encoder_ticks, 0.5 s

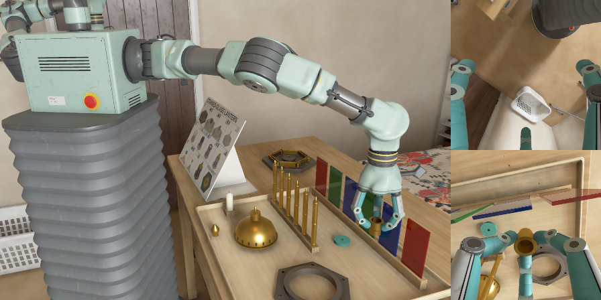R joints 83 128 -121 62 -85 69 -81, -110 -776 910, 2 -3 -100, -98 19 -2, 26, tips 0 -22 146, 18 10 146, -18 10 146. L joints 117 43 -92 113 -106 120 -137, 410 189 1204, 0 0 -100, -98 -22 0, 142, tips 0 82 147, 71 -41 147, -71 -41 147. Torso joints 437. Base. Camera -883 -621 1371, 91 23 -35, 23 -97 -4
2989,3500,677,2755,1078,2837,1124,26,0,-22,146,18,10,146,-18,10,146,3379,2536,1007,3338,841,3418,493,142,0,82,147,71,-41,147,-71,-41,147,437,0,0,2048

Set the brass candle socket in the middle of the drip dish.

2824,3527,854,3058,1003,2822,1286,11,0,-11,141,2,2,138,-3,1,138,3378,2535,1007,3338,841,3417,494,142,0,82,147,71,-41,147,-71,-41,147,438,0,0,2048
